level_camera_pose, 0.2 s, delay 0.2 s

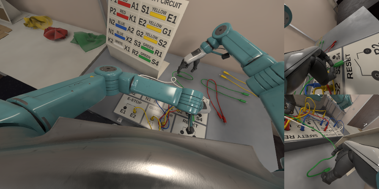R 263 454 380, 3 99 -11, -99 1 -10, 46, tips 15 5 122, 15 88 124, 7 43 74. L 248 465 126, 0 100 7, -99 1 -17, 0, tips 14 -36 108, 19 -50 108, 6 -45 62. Base. Camera 1355, 0 90 44, 100 0 0
R566614345503599489401501490046t500500500i500500500m500500500 L562616282500600507401501483000t500500500i500500500m500500500 B500500500

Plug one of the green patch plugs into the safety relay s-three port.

R566613345502600492401501490049t502498503i500502501 L562618281t504492497i501506496
